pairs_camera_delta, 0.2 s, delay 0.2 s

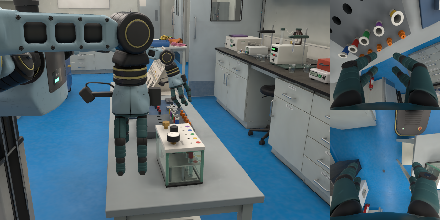R -62 77 589, 0 95 32, -6 -32 95, 112, tips 19 -66 131, 19 66 131, -19 66 131, -19 -66 131. L 88 -39 1425, 35 91 22, 39 -36 85, 33, tips 18 24 131, 19 -24 131, -19 -25 131, -19 24 131. Base. Camera 540, 0 -95 -32

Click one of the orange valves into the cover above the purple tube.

R: position x=+0 y=+0 z=+0 | L: position x=+9 y=+13 z=+64 rotation rx=-4.5 ry=-10.1 rz=-5.3 grip=-1 thumb thumb_x=+0 thumb_y=+0 thumb_z=+0 index index_x=+0 index_y=+0 index_z=+0 middle middle_x=+0 middle_y=-1 middle_z=+0 ring ring_x=+0 ring_y=+0 ring_z=+0
